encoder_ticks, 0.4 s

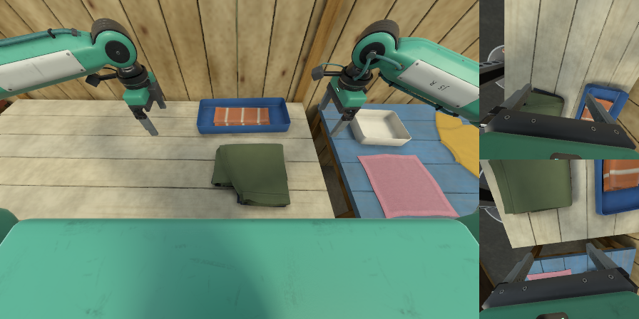R joints 86 59 -76 118 -87 101 -33, 504 -283 1071, 1 -1 -100, 100 3 1, 108. L joints 102 57 -95 117 98 -91 -28, 510 263 1072, 1 0 -100, 100 4 1, 110. Torso joints 661. Base. Head 0 58. Camera 124 0 1437, 53 0 -85, 0 -100 0
3030,2718,1187,3387,1055,3194,1675,108,3214,2692,962,3376,3162,1012,1728,110,661,0,0,2048,2048,2707

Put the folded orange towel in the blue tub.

done
